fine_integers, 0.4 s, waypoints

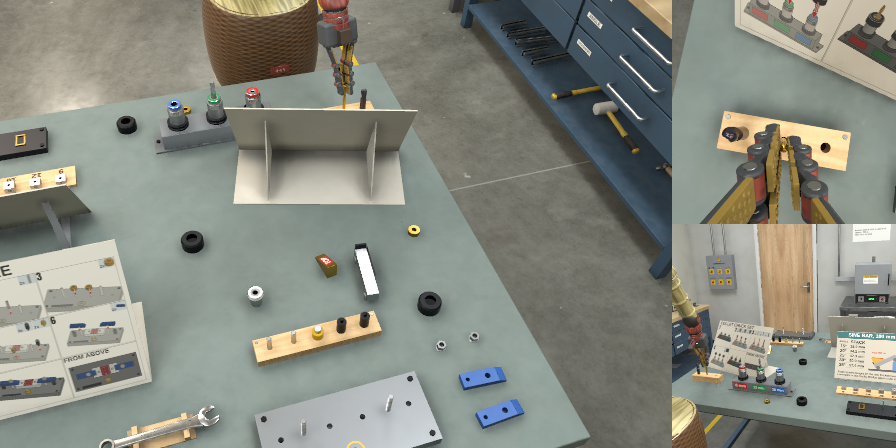R 556 69 110, 31 4 -95, 14 -99 1, 6. Base. Camera 1791 -471 1146, -59 26 -76, 36 93 4
55554,6915,11047,-30795,-2226,-4865,585,0,0,0

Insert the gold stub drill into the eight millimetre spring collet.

55543,6936,12981,-30799,-2221,-4811,44,-3,3,-1
